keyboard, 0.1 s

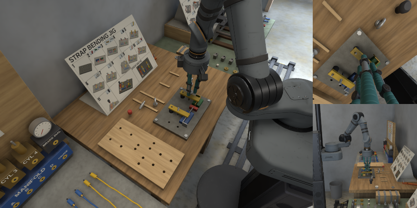R 144 662 618, 0 100 -1, 56 1 83, 23. Base. Camera 741, -1 77 63, 100 2 0

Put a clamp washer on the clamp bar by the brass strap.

> a1 f1 x8
